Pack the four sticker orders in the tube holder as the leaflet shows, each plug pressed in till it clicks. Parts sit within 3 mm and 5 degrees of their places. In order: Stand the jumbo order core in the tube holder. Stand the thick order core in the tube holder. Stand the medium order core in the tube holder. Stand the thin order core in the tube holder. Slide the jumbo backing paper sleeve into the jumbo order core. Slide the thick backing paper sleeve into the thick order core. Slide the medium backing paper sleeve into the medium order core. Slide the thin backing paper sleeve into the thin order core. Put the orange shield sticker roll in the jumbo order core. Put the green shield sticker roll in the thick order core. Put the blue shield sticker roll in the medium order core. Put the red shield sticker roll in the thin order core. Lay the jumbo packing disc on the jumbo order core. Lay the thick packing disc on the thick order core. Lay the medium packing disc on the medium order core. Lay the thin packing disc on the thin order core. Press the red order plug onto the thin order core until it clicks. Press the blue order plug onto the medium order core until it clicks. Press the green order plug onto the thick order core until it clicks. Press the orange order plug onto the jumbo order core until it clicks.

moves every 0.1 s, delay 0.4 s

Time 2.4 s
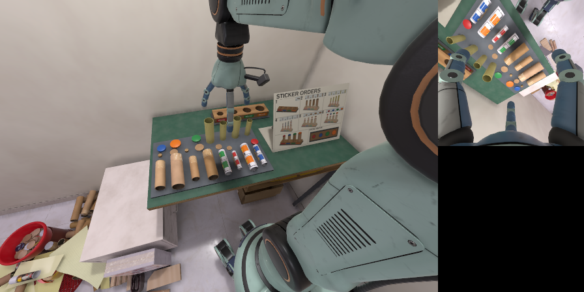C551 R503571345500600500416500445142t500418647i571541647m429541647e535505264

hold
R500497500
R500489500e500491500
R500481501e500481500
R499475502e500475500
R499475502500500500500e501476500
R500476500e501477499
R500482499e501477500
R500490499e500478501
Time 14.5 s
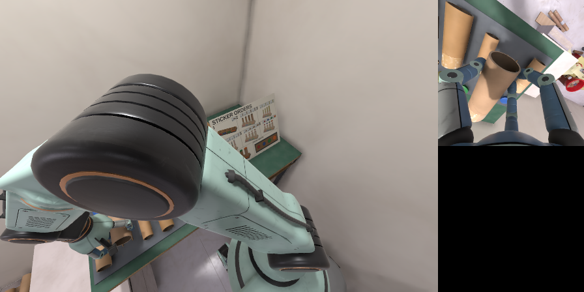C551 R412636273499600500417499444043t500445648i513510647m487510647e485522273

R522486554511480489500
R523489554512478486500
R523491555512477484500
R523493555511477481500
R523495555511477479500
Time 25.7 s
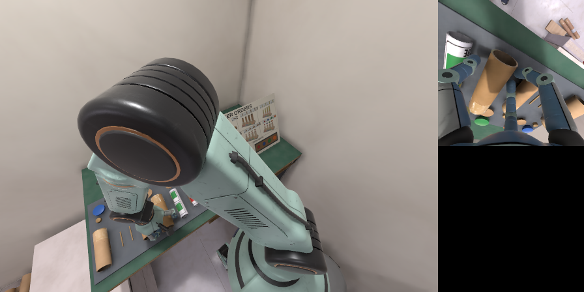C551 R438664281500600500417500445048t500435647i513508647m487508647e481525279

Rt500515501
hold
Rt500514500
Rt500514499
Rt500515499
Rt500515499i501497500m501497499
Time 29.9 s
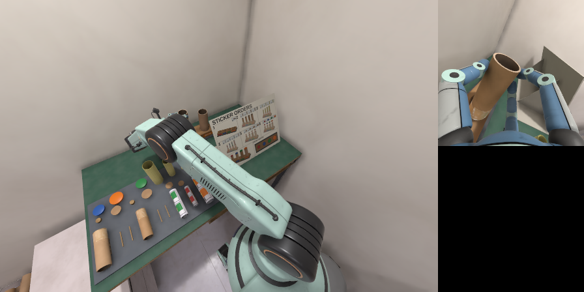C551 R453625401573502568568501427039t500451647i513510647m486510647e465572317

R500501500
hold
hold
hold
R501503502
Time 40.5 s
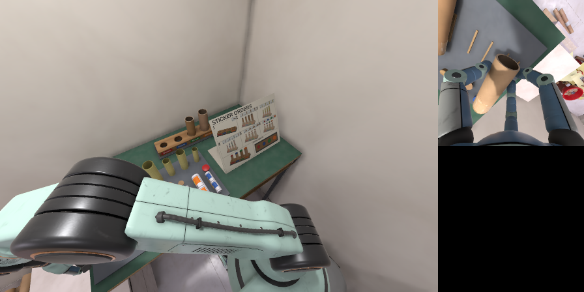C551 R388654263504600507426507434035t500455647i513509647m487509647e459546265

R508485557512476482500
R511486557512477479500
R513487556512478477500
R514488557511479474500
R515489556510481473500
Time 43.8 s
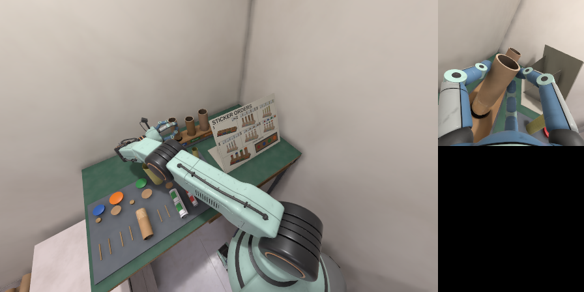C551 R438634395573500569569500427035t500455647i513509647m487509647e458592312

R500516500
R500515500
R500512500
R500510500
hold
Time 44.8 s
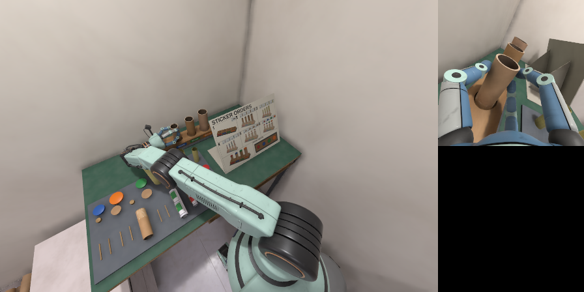C551 R437644395573500569569501427035t500455647i513509647m487509647e457603313

Rt500488498i503502499m497502499
Rt500495499i504502499m496502499
Rt500500499i504502500
Rt500504500i506503500m495503500
Ri505503501m495503501
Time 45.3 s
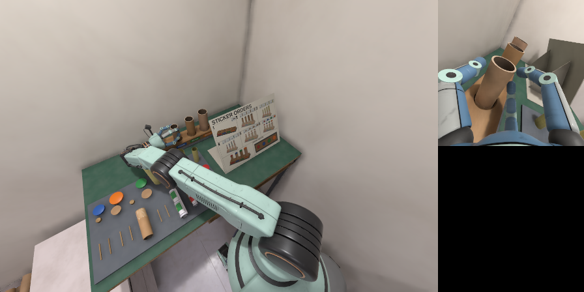C551 R437644395573500569569501427050t500441647i517510647m483510647e457603313

hold
hold
R494497491499500500500i501500500
R490487482499499501500m499500500
R495470477499498507500
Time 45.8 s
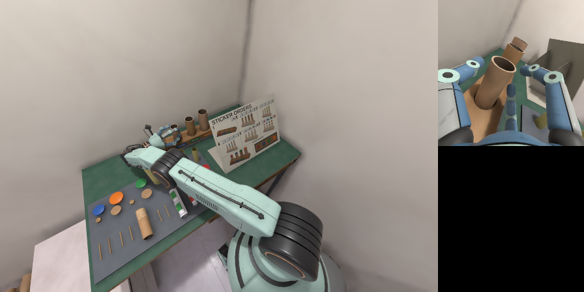C551 R437644395573500569569501427059t500442646i524514647m477514647e457603313

R507460473499497514500
R513463463497496520500
R515472453496497524500
R514482445496500527500
R512489442495503530500
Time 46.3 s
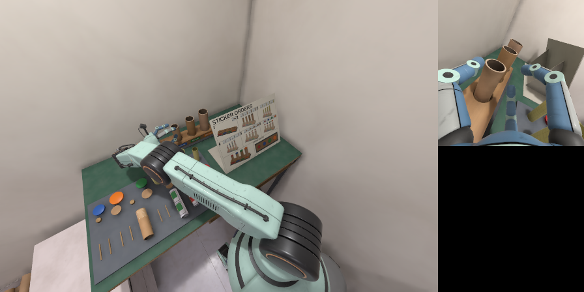C551 R436633386570508571571507430060t500442646i525514647m476514647e457580308

R508495443494506531500
R505499443493509533500
R502503444492512532500
R500504446491515531500
R497506448491518530500
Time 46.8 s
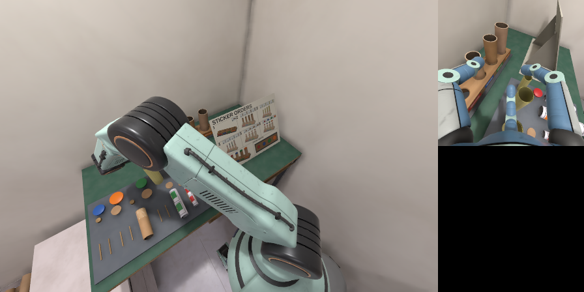C551 R442625360557541571563534430060t500442646i525514647m475514647e467545295

R494508448491520529500
R492510449490523527500
R490512451489525525500
R487514452489526522500
R485515451489527520500
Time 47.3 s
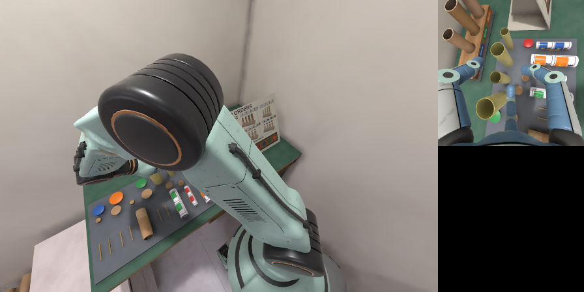C551 R442628330538577551517549414060t500442646i525514647m475514647e483525284

R482517450488528519500
R479520451488528517500
R477522452489527514500
R475525454490526512500
R476526460492522509500
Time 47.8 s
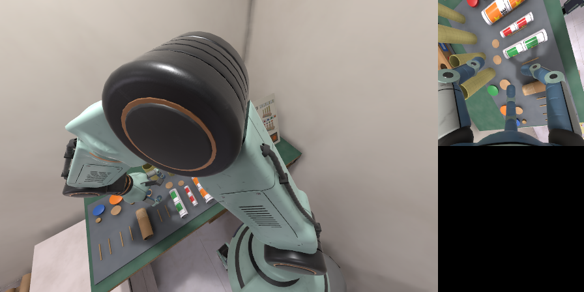C551 R434636300516597520452526416060t500442646i525514647m475514647e490519278

R479526468493516507500
R484524478495509505500
R490520488498504502500
R495511495
hold
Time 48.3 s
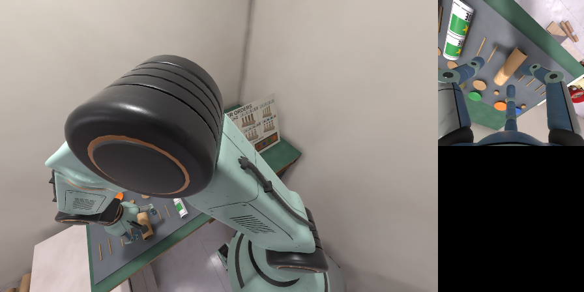C551 R423648278503600503420504440060t500442646i525514647m475514647e484523275

hold
hold
R500501500t500508500i496498501m504498501
hold
hold
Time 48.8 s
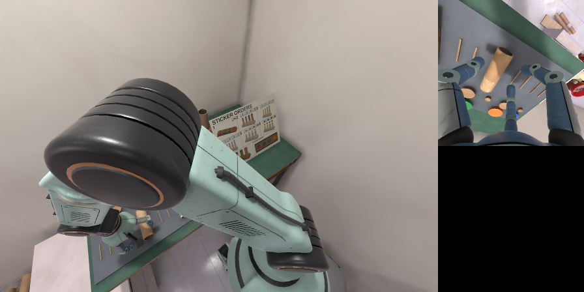C551 R419654274500600501417501445060t500442646i525514647m475514647e477527273

Ri496498500m504497500
Ri495497500m505497500
Rm505497499
Ri495497499m506497499
Ri496498499
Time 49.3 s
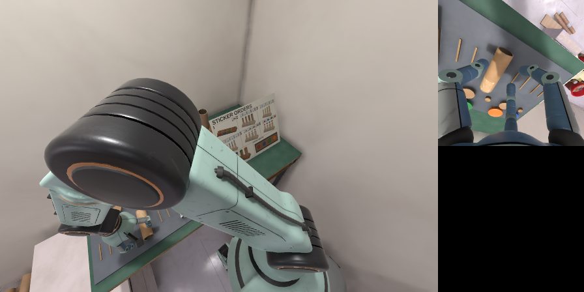C551 R419655274500600500417500445049t500449646i521512648m479512648e477527274

Ri497498499
hold
hold
R501508501
R502517502499500500500
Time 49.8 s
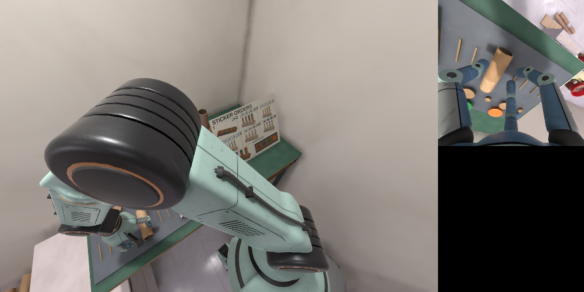C551 R419655274500600500417500445039t500450646i514508647m486508647e477527274

R503521503
R503519502
R503517501
R502514501
R501508501
hold
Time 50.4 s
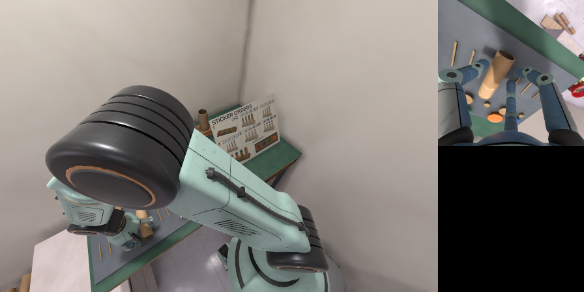C551 R420662274500600499417500445038t500450646i514508647m487508647e474531275

R500500500
hold
Rt500510500
Rt500509501
Rt500509501
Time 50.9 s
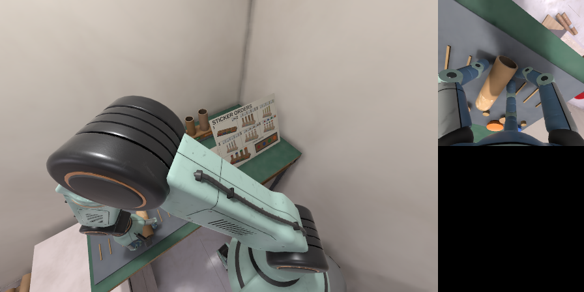C551 R421666275500600500417500445038t500450646i514508647m487508647e472533275

Rt500509500
Rt500510500i499499500
Rt500509499m500498499
Ri499496500m500496499
Ri499495499m500494498
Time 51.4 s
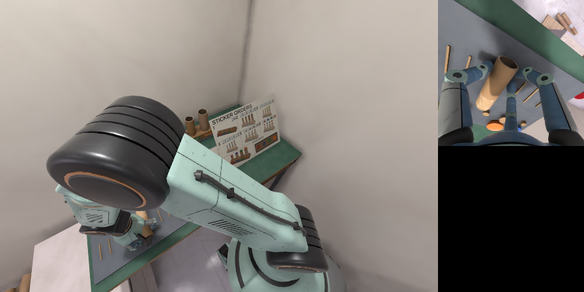C551 R421666275500600500417500445033t500458647i514509647m487509647e472533275

Ri499493498m500493498
Ri499492497m500492498
hold
hold
hold
R499486501501497499500
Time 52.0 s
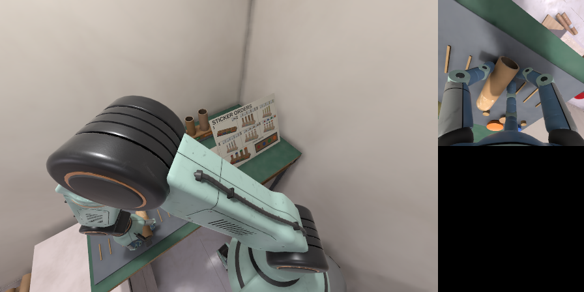C551 R421666275500600500417500445032t500460648i513508647m486508646e472533275

R497470504503492497500
R491459514505484495500
R485455525507477492500
R480458536509471488500
R479465542511468486500
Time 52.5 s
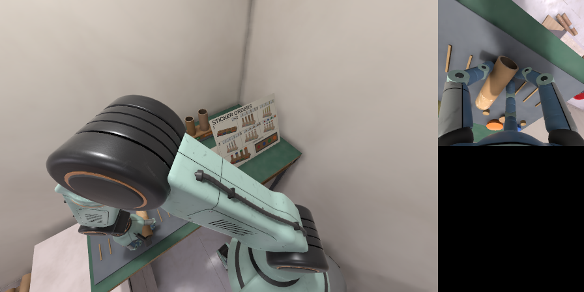C551 R421664275501600500418501443032t500459648i513507646m486507646e473531275

R481473544511468484500
R483477545512469482500
R485482546512469481500
R488485546512470479500
R491488546512472477500
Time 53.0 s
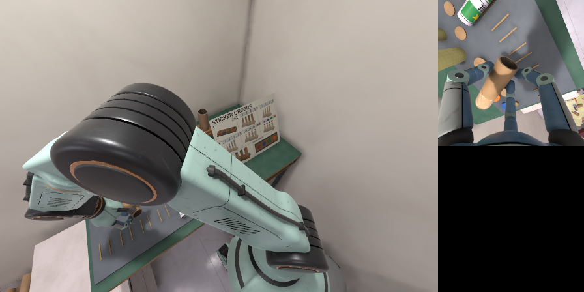C551 R412641293515597519458524413032t500459648i513507646m486507646e473531276

R493490547513473476500
R495492548513475474500
R497493550514477472500
R500496553514480471500
R503498554514482470500
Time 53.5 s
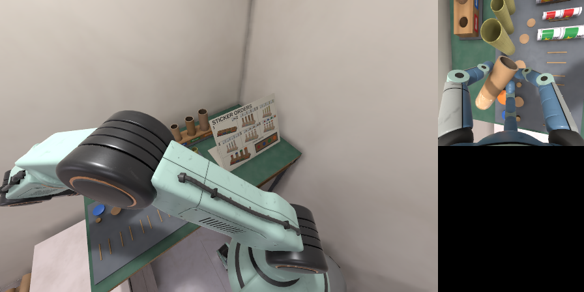C551 R406631318531581550522545413032t500459648i513507646m486507646e463543278

R507500557515485468500
R511502559515488468500
R515506560514492470500
R518509559513495472500
R520514554511497477500
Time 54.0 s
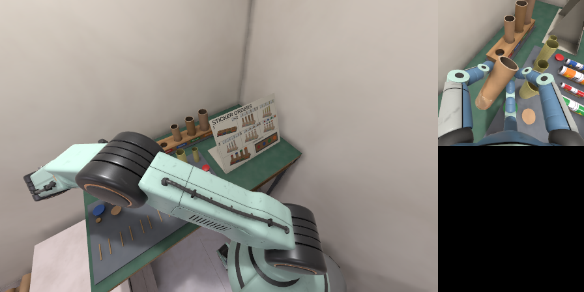C551 R406627347541546579573535441032t500459648i513507646m486507646e455559285

R520518544509498483500
R515520530505499489500
R509518516
R504511506501499499500
hold
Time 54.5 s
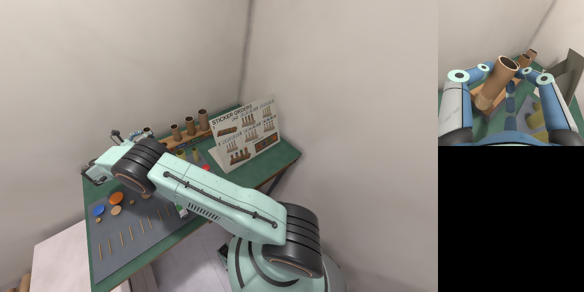C551 R415630378546506589589505454032t500459648i513507646m486507646e454577299

hold
hold
hold
hold
hold
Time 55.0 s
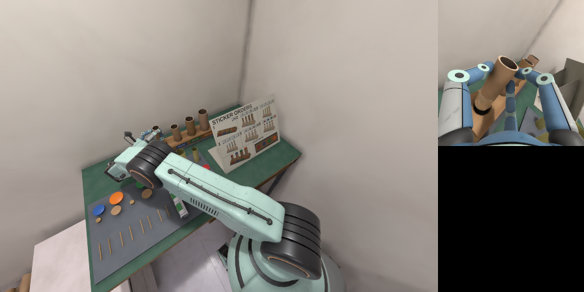C551 R419636384545500589589500455032t500459648i513507646m486507646e454581302

R501502501499500499500
R502505501498500499500
R502508501
R501509500
R500512500
R500515500
R500516500
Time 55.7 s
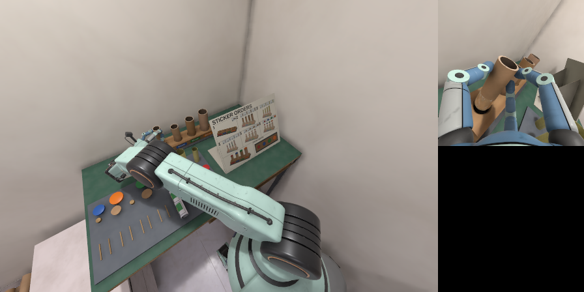C551 R419637384545501589589498455032t500459648i513507646m486507646e454581302

R500516500
R500515500
R500512500
R500506500
hold
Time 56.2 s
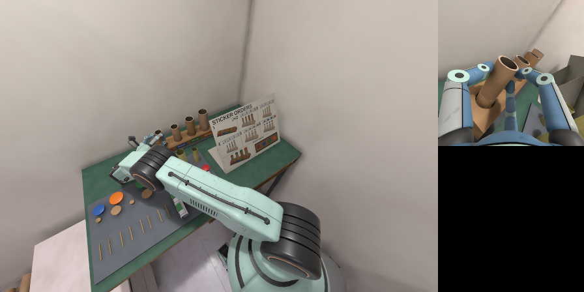C551 R420645384545501589589498455032t500459648i513507646m486507646e453587302

hold
hold
Rt500488500i504502499m496502499
Rt500486500
Rt500486500
Rt500489499i504503500m497503500
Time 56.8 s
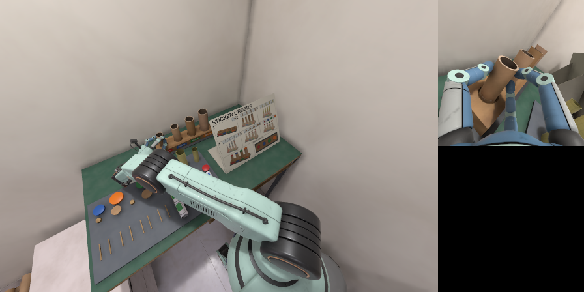C551 R420649384545501589589498455032t500459648i513507646m486507646e453591303

Rt500498499i505504501m495504501
Rt500503499i506504501m495505501
Rt500506499i506504501m494504501
Ri505503501m496503501
hold
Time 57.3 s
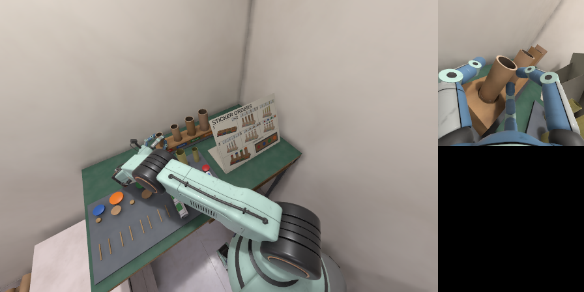C551 R420649384545501589589498455050t500442648i517509645m482509645e453591303

hold
R494494488t500512500i509505500m492505500
R489487475499501500500m492505500
R487477470498504505500t500512500i507504500
R488470472497508511500t500499500i499499499m501500499
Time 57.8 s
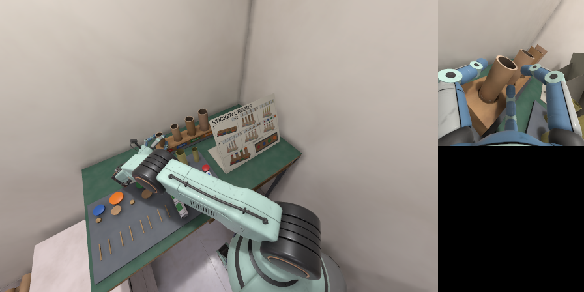C551 R420649384545501589589498455057t500447646i524514646m475514647e453591303

R493469479495513519500t500503500i501501500m499501500
R499471486494517526500
R502475488493520529500t500504500
R502479487492520530500
R502483485493520529500
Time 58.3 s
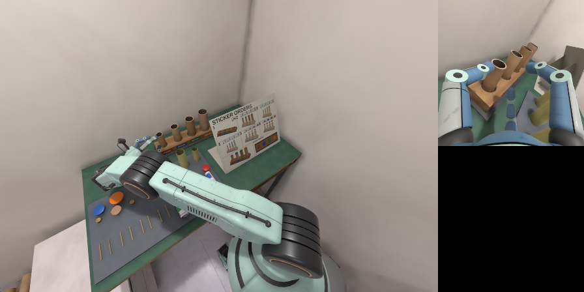C551 R414637371553513583583510445059t500458647i531518646m469518646e451582295

R503485484493520529500
R504488483492520530500
R505491483492520530500
R505493482492520530500
R505494481492520530500
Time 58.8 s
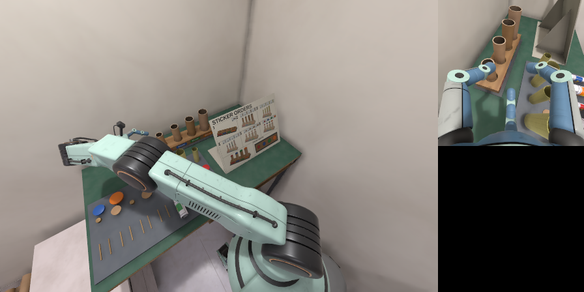C551 R415628363562551560548536420059t500462647i533519646m468519647e454571296

R506495481492520530500
R506497480492520530500
R507499479492520529500
R507500477492520529500
R507502476492518528500
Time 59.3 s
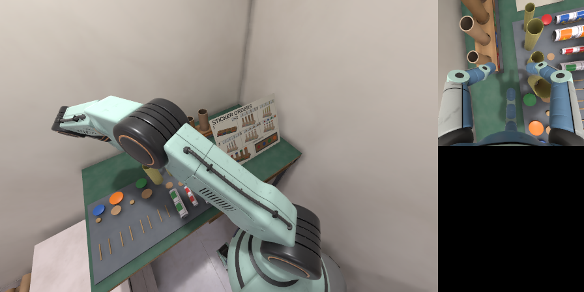C551 R417624351535589529488535407060t500462647i533519646m468519647e471543298

R507504476494515524500
R506506480496511517500
R504506485497506510500
R502504492
R501502497499501501500
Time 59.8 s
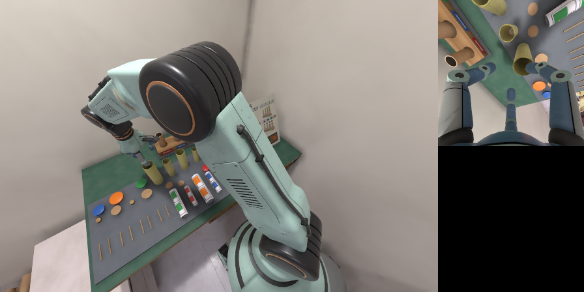C551 R419625338493599512445506417060t500462647i533519646m468519647e491522293

hold
hold
hold
hold
hold
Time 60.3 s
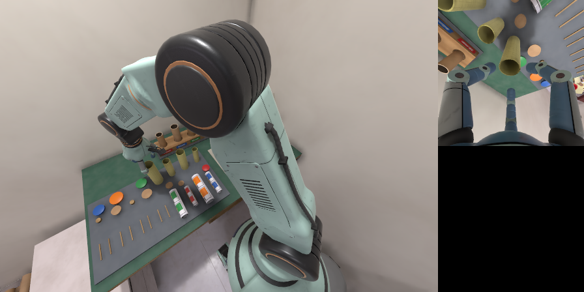C551 R420627334484598510440499420060t500462647i533519646m468519647e495520291

R499511502
R498521504
R497523504
R497518503
R499511501
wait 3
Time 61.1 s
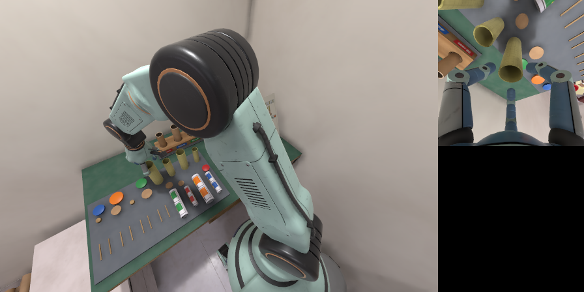C551 R419635335485598510440499420060t500462647i533519646m468519647e491523294

Rt500505500i496498500m505497500
hold
Rt500505500i496498500
Rt500505500i496498500m504497500
Rt500505500i496497500m503498500
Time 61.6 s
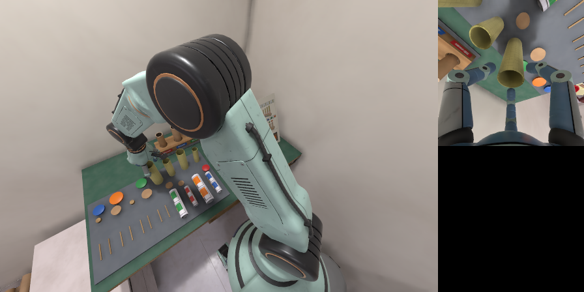C551 R419636335484598510440499420058t500463647i532519646m468518647e491523294

Rt500501500i499499500m501500500
Rt500509497i489493496m512493495
Rt500518493i478487490m522487489
R500498500t500520492i476486488m524486488
R500486500t500517493i479488490m520488490
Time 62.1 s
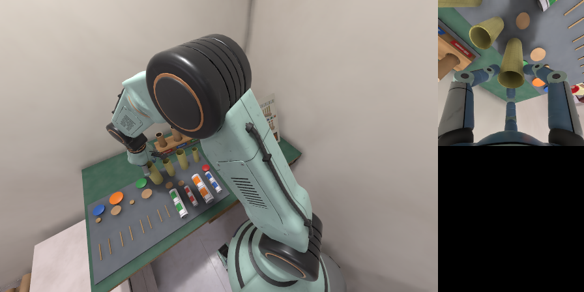C551 R419636335484598510440499420045t500469647i527516647m474515647e491523294

R500472502t500515494i481489492m518490492
R500459509500503500500t500513495i483490493m516491493
R500453518500506500500i484490493m515491493
R501454530500509500500t500512496i485491494m514492494
R503459541500511500500
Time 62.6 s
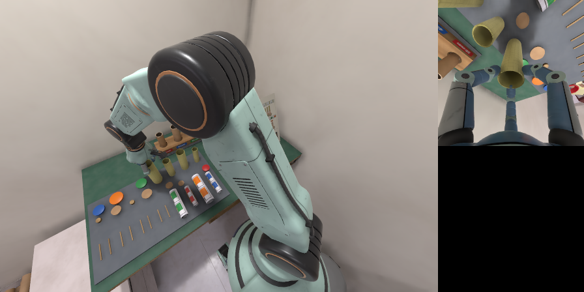C551 R419630335484598510440499420040t500471646i525515646m477513645e493521293

R507466550500513500500
R510471553500514500500m513492495
R514476554500515500500
R518479554500516500500t500511496i486492494m512492495
R522482554501516500500i487492495
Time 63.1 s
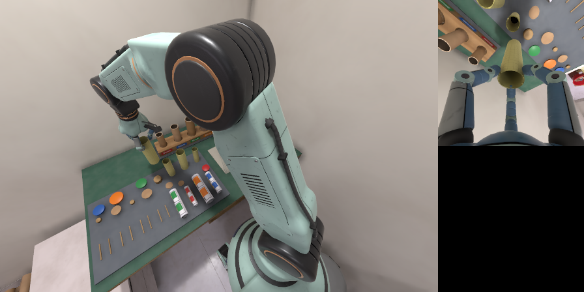C551 R421607354486598513427498432041t500471646i526515646m477514646e497521296

R526485553501516500500m512493495
R530487552500516500500
R533489550500516500500
R537491548501515499500
R540493545501514499500
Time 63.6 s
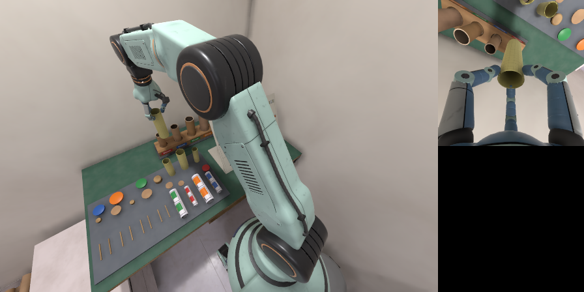C551 R430597380490598515412498453041t500471646i526515646m476513646e496526306

R543495543501513500500
R546496540501512500500
R545498533500510500500
R541500527500507500500
R531502519501504499500
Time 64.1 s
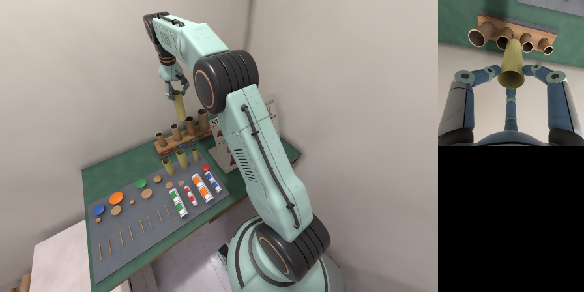C551 R453591409495598518402498483041t500471646i526515646m476514646e501537323

R521503512
R510503504
R503501501500500500500
hold
hold
